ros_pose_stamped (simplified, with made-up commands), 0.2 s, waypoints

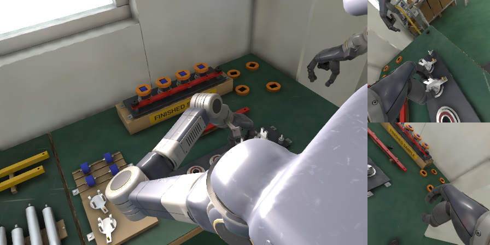R 419 -401 152, 0 0 -100, 97 24 0, 35, tips 15 22 124, 23 72 126, 6 72 125, -10 40 66, -22 39 59. L 413 -57 51, -1 0 -100, 1 100 0, 31, tips 14 -24 124, 23 -70 125, 6 -70 125, -10 -43 56, -22 -42 51. Base. Camera -83 385 760, 66 -33 -68, -51 -86 -8
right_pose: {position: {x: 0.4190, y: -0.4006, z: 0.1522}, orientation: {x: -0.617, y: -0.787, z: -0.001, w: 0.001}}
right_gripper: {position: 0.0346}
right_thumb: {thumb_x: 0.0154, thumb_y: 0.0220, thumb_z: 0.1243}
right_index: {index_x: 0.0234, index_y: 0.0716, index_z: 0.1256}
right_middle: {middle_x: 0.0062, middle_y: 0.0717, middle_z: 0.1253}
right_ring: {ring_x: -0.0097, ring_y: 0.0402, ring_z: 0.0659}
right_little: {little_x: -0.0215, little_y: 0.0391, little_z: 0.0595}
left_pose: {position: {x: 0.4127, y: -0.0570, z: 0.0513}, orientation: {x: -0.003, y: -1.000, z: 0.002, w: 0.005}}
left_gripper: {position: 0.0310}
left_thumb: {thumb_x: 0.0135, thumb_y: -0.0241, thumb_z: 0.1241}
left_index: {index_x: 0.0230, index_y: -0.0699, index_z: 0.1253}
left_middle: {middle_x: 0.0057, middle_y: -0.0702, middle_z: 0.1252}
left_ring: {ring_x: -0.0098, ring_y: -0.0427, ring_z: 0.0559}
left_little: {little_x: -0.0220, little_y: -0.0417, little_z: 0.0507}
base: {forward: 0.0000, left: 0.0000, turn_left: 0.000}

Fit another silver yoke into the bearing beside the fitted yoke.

right_pose: {position: {x: 0.4189, y: -0.4004, z: 0.1523}, orientation: {x: -0.617, y: -0.787, z: -0.001, w: 0.001}}
right_gripper: {position: 0.0344}
right_thumb: {thumb_x: 0.0153, thumb_y: 0.0223, thumb_z: 0.1243}
right_index: {index_x: 0.0233, index_y: 0.0720, index_z: 0.1257}
right_middle: {middle_x: 0.0062, middle_y: 0.0715, middle_z: 0.1252}
right_ring: {ring_x: -0.0097, ring_y: 0.0402, ring_z: 0.0660}
right_little: {little_x: -0.0214, little_y: 0.0391, little_z: 0.0596}
left_pose: {position: {x: 0.4120, y: -0.0567, z: 0.0505}, orientation: {x: -0.004, y: -1.000, z: 0.002, w: 0.005}}
left_gripper: {position: 0.0160}
left_thumb: {thumb_x: 0.0166, thumb_y: -0.0471, thumb_z: 0.1171}
left_index: {index_x: 0.0222, index_y: -0.0581, index_z: 0.1223}
left_middle: {middle_x: 0.0055, middle_y: -0.0586, middle_z: 0.1215}
left_ring: {ring_x: -0.0099, ring_y: -0.0429, ring_z: 0.0556}
left_little: {little_x: -0.0217, little_y: -0.0417, little_z: 0.0507}
base: {forward: 0.0001, left: 0.0000, turn_left: 0.000}
